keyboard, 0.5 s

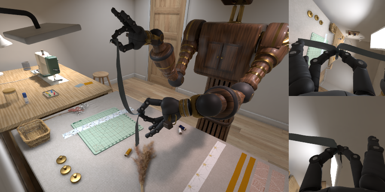R -97 79 599, -65 -6 -76, 15 -99 -6, 0, tips 0 -9 146, 23 85 142, 0 6 149, -23 86 142. L 1 329 502, -89 35 30, -33 -94 11, 2, tips 0 12 145, 23 -87 140, 0 -8 145, -23 -86 141. Camera 687, 1 46 89, 100 -3 0

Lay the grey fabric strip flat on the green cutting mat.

R> a14 r3 s18 k2 e7 l2 L> d15 s4 q1 z48 thumb 0 10 0 index 0 -9 -6 middle 0 -12 1 ring 0 -6 -4
